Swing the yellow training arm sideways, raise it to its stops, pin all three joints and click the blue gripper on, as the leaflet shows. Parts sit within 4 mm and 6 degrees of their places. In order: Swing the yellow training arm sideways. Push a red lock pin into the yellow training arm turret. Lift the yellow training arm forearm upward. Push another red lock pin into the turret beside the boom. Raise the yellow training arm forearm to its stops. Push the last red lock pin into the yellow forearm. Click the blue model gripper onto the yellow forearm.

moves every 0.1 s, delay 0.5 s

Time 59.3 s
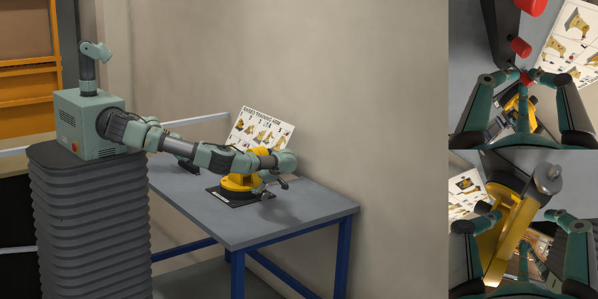C520 R531732798457559568415500447080t500452647i542524647m458524647e494683727 L460746906578563503527462588019t500518646i513492645m484491646e345698911

hold
L499504500
L499509500
L499513499e504505498
L499512500
L499508500
hold
L499500499
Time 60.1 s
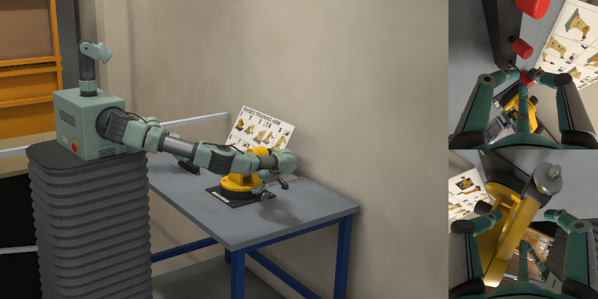C520 R531732798457559568415500447080t500452647i542524647m458524647e494683727 L460746906578563503527462588019t500518646i513492645m484491647e344698910

hold
hold
hold
hold
Lt500498499m501502499
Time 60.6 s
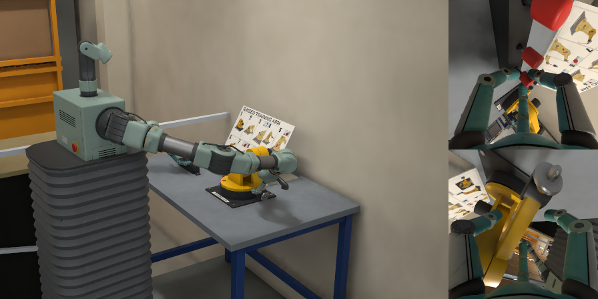C520 R531732798457559568415500447080t500452647i542524647m458524647e494683726 L460751906578563503527462588019t500518646i513492645m484491647e345700910

Lt500499500m501500500
Lt500502500i501499500m499499500
Lt500503500i503498500m497499500
Lt500504500i504498500m497499500
Lm497499500
Lt500502500i503498501m498499500
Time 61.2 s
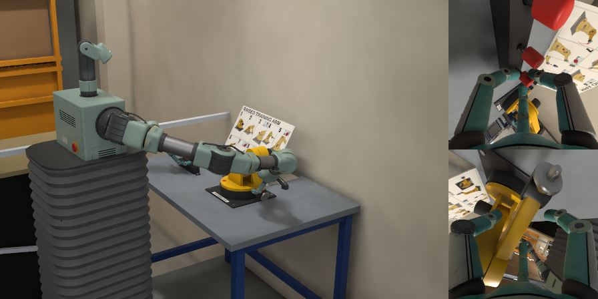C520 R531732798457559568415500447080t500452647i542524647m458524647e494683726 L460751906578563503527462588019t500518646i513492645m483490647e345700910

Li503498501
Li503498502
Lt500501500
L499496500i502499501
L499491500
L499484500
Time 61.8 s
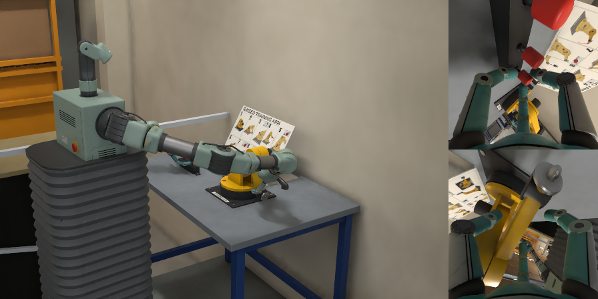C520 R531732798457559568415500447080t500452647i542524647m458524647e494683726 L460751906578563503527462588027t500523646i517490645m480489647e345700910

L499477499
L499475499
L499478499
L499484499
hold
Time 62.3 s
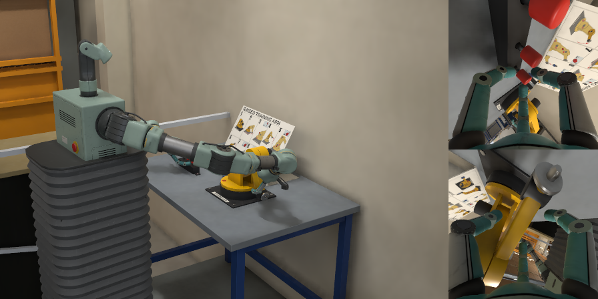C520 R531732798457559568415500447080t500452647i542524647m458524647e494683726 L460750906578563503527462588031t500524646i520488647m480488647e345700910

hold
hold
hold
L499498500499500503500t500505500i505498500m495497500
L500498500499500506500
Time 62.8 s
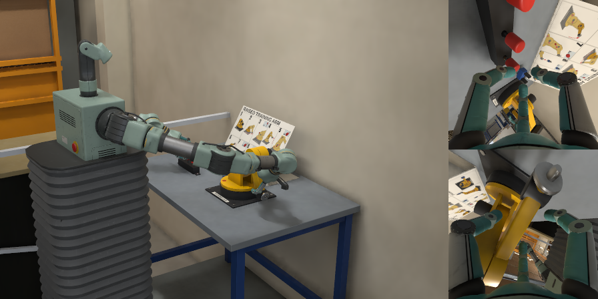C520 R531732798457559568415500447080t500452647i542524647m458524647e494683726 L460742906578563503527462588031t500524646i521488647m480488647e344696912

L502496500498500512500i504498500
L503496500497500517500e530476506
L504495500496500521500
L503495500496500523500
L504495500496500524500
L504495500496500524500
